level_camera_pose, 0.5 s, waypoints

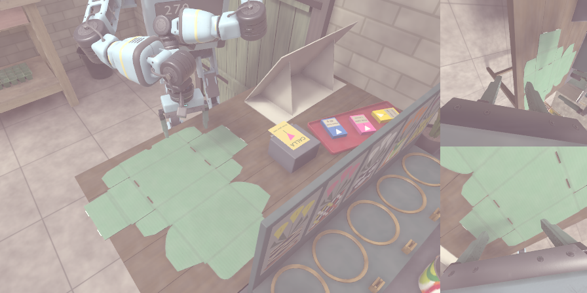R -105 605 646, 0 100 0, -94 0 -33, 110. L -159 632 911, 17 82 -55, 26 -58 -77, 50. Base. Camera 736, 0 73 69, 100 0 0
R474651412500600500406500467110 L460658478517582445526442423050 B500500500

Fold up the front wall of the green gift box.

R473651411501600500406501467110 L460658477517582445526442422050 B506460529
